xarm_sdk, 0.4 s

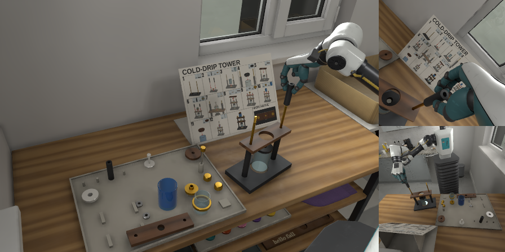R 477 -442 318, 3 1 -100, 99 -10 3, 12, tips 16 34 124, 24 60 125, 7 61 125, -10 43 56, -22 42 50. Base. Camera 66 426 825, 56 -57 -60, -70 -72 4
arm.set_servo_cartesian([476.6, -441.5, 317.8, 178.1, -0.5, 84.2])
arm.set_gripper_position(108)
arm.move_thumb(15.6, 33.7, 123.8)
arm.move_index(24.2, 60.4, 125.2)
arm.move_middle(6.7, 61.4, 124.8)
arm.move_ring(-10.5, 42.7, 55.9)
arm.move_little(-22.0, 42.0, 50.5)
base.move(0.0, 0.0, 0.0)

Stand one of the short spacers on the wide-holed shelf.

arm.set_servo_cartesian([476.9, -441.7, 263.7, 178.1, -0.5, 84.2])
arm.set_gripper_position(0)
arm.move_thumb(16.7, 42.5, 121.1)
arm.move_index(23.0, 56.4, 123.8)
arm.move_middle(6.4, 56.3, 122.8)
arm.move_ring(-10.7, 43.0, 55.7)
arm.move_little(-21.6, 42.0, 50.4)
base.move(0.0, 0.1, 0.0)
